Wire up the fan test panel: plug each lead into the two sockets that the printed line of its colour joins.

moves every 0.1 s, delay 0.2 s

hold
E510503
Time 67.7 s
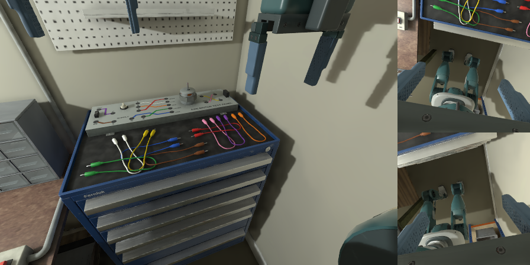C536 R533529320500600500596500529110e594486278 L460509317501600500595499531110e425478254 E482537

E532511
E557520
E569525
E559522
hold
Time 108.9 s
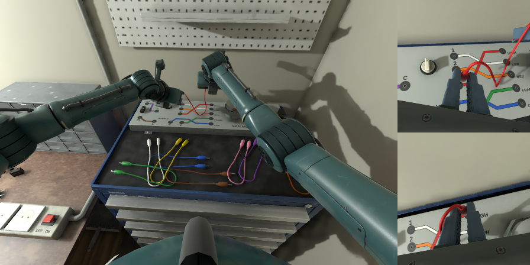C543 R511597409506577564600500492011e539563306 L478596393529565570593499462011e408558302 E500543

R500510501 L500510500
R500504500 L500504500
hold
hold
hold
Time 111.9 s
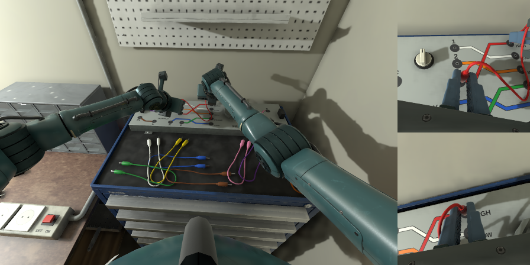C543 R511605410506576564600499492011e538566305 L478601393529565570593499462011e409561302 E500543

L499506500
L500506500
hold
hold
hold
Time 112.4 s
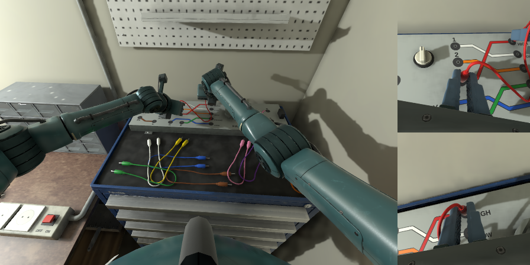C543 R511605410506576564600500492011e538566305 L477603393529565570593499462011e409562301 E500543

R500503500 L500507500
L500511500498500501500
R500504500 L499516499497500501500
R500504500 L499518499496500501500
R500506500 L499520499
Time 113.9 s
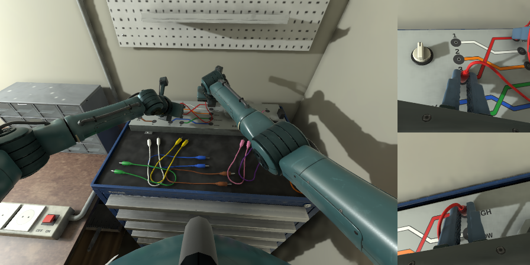C543 R511607410506577564600500492011e537565305 L478606393529565570592499462011e410563301 E500543

L499499499500500500500
hold
hold
R500499499500500500511 L499499499500500500529
hold
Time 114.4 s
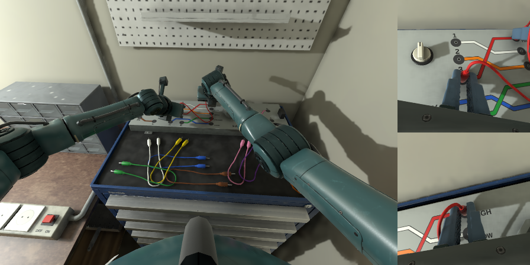C543 R511607409506577564600499492011e537566305 L477606393529565570592499462012e409563301 E500543

hold
L501500500
hold
hold
R500499500 L500499500
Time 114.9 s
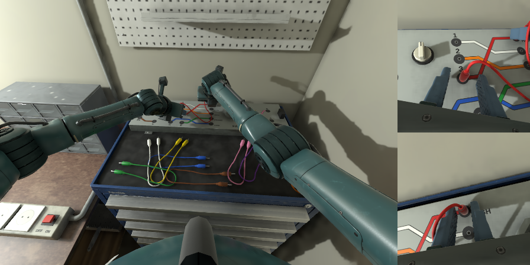C543 R511607409506577564600499492022e538566305 L477605393529565570592499462040e409563301 E500543

R499496498 L499496497
R499491494 L497491494e493494499
R499484488 L495484489e488489498
R499477483 L493478485
R495476479500496497500 L491475481
R491479478500490492500 L488474479499500501500
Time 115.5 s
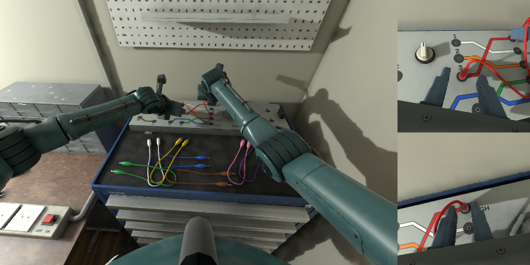C543 R510602406506577564600499492022e541571304 L476600390529565570592499462040e404560299 E500543

R484485477500481485500 L484477478499501501500
R478490475500473478500 L480480476498502501500
R473495474500467473500e509505499 L477482475498502501500
R470496474501464470500 L477482474498502502500
R470497474501463469500 L477483474498503502500
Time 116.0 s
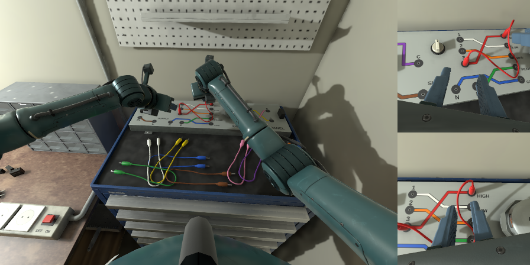C543 R503593394504575566594475523022e545577302 L468588378530567568592500460040e391554293 E500543

R469497473501463469500 L477483475497503502500
R470498474502463469500 L476483475497503501500
R471499474503464468500 L476485474498502501500
R471501474503464468500 L477487474498502502500
R470504473503464467500 L477490474498502502500e482488475
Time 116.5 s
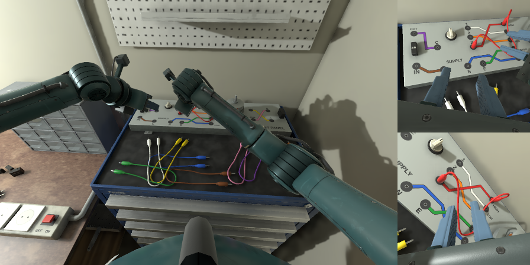C543 R486591378500572570525432569022e547575303 L454578363531570564590501456040e379548281 E500543

R471509473503465467500 L477494475498503502500
R471512473504465467500 L477498474498503501500
R471515473504465467500 L477500474497502502500
R471514474505466467500 L477500474497502502500
R471515473505466466500 L477500474498502502500
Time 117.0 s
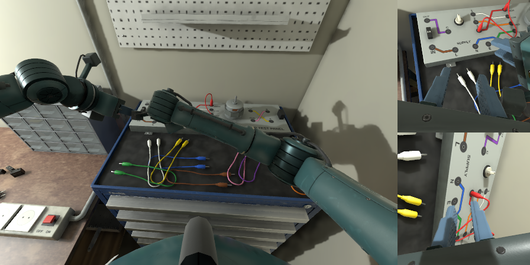C543 R471597364496568573441439553022e545571305 L442576349531574560588502452040e370545266 E500543

R471514473505467466500 L477500474498502501500
R473514475505468467500 L478500475498502501500
R476513477505471470500 L480500478498502501500
R482510483504478478500 L485500483498502501500
R488506488503486485500 L490499489
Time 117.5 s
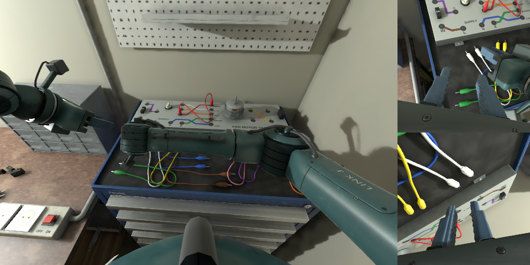C543 R457603352493565575402482506022e536565305 L431576337531576557586503449040e364542249 E500543

R494503494501493493500 L496500495
hold
hold
R500500501500500500500 L500500500500500501500
hold
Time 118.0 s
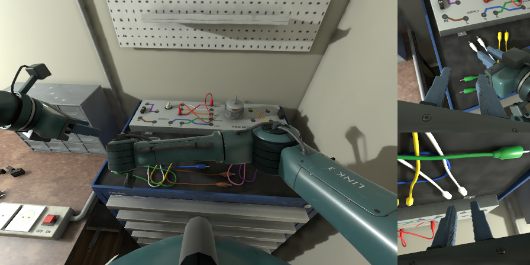C543 R453605348491564576401501487022e533563305 L428576333532577555585502448040e363541244 E500543

hold
R500503503500499500500
R499506508500498500500
R499511514500496500500
R498514518500494500500
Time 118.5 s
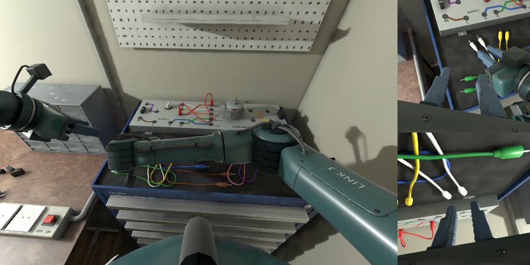C543 R453606349490564576401502486022e533563305 L428576333531577555585503448040e363541245 E500543

R498516519500494500500
R498516517500495501500
R498514512500497501500
R499511507500498500500
R498507503
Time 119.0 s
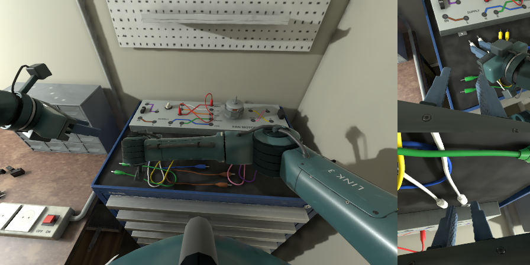C543 R452614358483564575403501477022e534566304 L428576333531577555585503448040e363541245 E500543

R499505502
hold
R500502500500500500478
hold
hold
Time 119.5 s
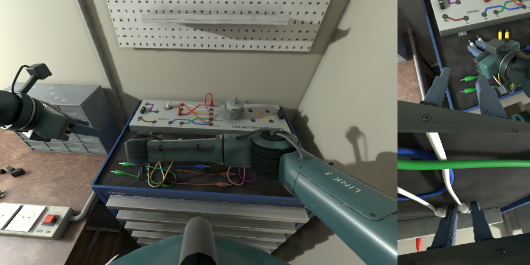C543 R451616359482564575403501476021e534567304 L428576333531577555585503448040e363541245 E500543

hold
hold
hold
hold
R502497501
R502491500499501500500
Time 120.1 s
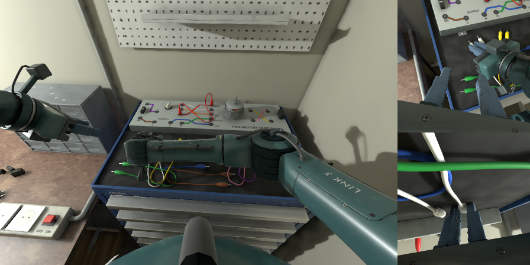C543 R451616359482564575403501476011e534567304 L428576333531577555585503448040e363541245 E500543

R502480499499502502500
R502472498499504506500 L501500500
R504464499498509513500 L502500500
R505459500496514519500 L504501500
R507456500495518524500 L505501500
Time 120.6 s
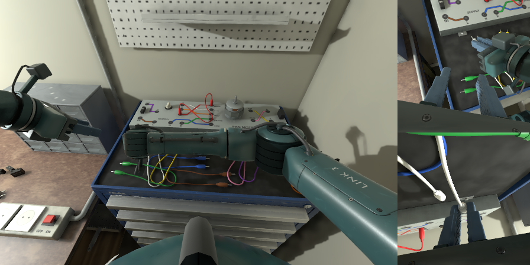C543 R453603358481564575402488486011e537563306 L428576333531577555585503448040e363541245 E500543

R508454501494521528500 L505501499500500499500
R508454501494522529500 L505501499
R508454501494522529500 L505501499
R508455501493521530500 L506501500
R508455502493520530500e502498502 L506502500500501500500
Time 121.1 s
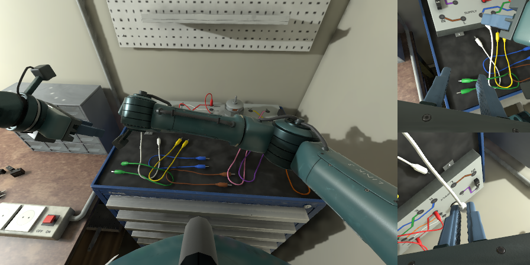C543 R456581358478562576419446520011e542563307 L431576332532577555585502448040e363542246 E500543

R508454501492520530500 L508502499
R508453500492520530500 L509501499
R508453500492520530500 L512501499500500499500
R508454500492520530500 L514503499
R508455501491519530500 L516504499499500499500
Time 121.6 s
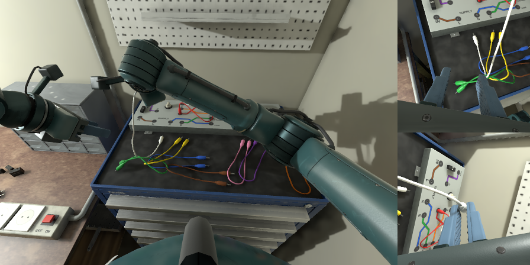C543 R461554359472558576478419554011e541561307 L436576332533577555585502447040e364542250 E500543

R508454500491519531500 L517504498499501499500
R508454500491519531500 L517503498500501499500
R507454499491518530500e494480503 L516503498500500499500e503499511
R507456500491517529500e503472506 L515503499500500499500
R508460500491515527500e505470506 L514502499
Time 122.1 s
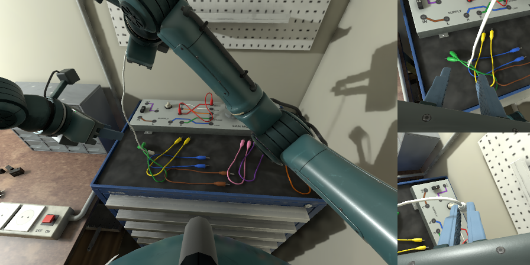C543 R464532358467555577536432564011e535556308 L444578331534577554584500446040e366543256 E500543

R506470500493511521500e504477504 L511502499500501499500
R503480500495507514500e502486502 L507501499
R501490500498504507500e499495500 L504500500
hold
R500500500500500500500
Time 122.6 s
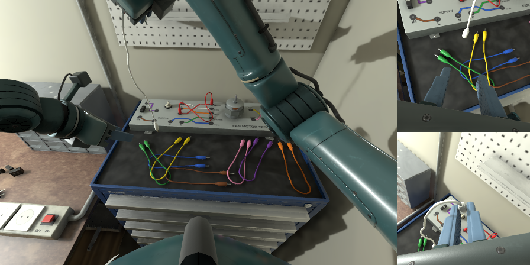C543 R467518359465552578567455560011e537546309 L449579331536576554584499446040e367544260 E500543

L499501500
hold
hold
hold
hold
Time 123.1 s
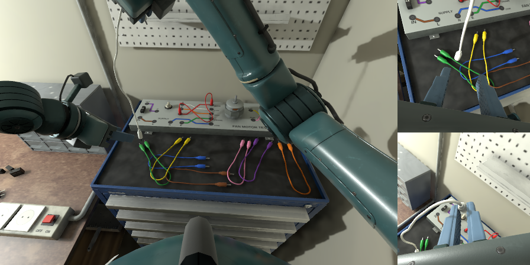C543 R467519359465552578566455560011e537546309 L449579331536576554584499446040e367544260 E500543

hold
hold
hold
hold
hold
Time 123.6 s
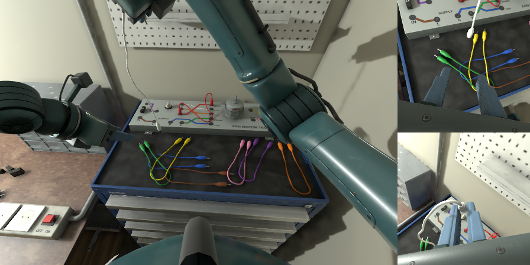C543 R467519359464552578566455560011e537546309 L449579331536576554584499446040e367544260 E500543

hold
hold
hold
hold
hold
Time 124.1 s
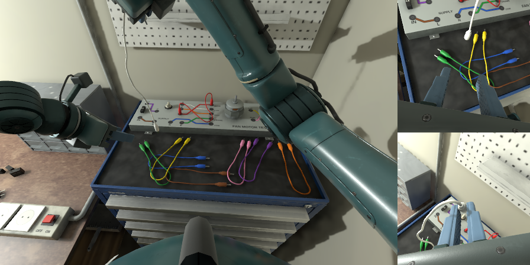C543 R467519359464552578566455560011e537546309 L449579331536576554584499446040e367544260 E500543

hold
hold
hold
hold
hold
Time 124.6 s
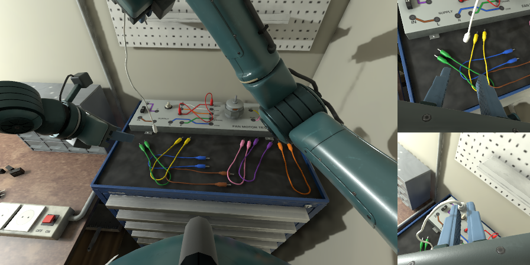C543 R467519359464552578566455560011e537546309 L449579331536576554584499446040e367544260 E500543

hold
hold
hold
hold
hold
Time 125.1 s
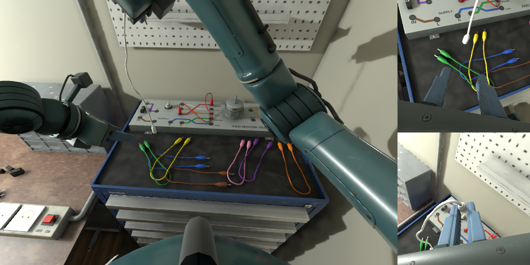C543 R467519359464552578566455560011e537546309 L449579331536576554584499446040e367544260 E500543

hold
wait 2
L503503505501499501500
L506507512501499502500
L510512521502499503500
L513516527503498505500
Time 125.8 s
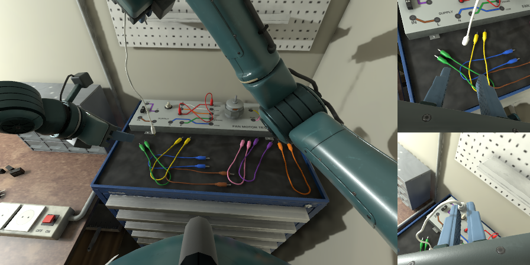C543 R467519359465552578566455560011e537546309 L450581333534576555584501446040e368545263 E500543

L514518528504498505500
L513516525503499503500
L511514520502499502500
L509511515
L508510512
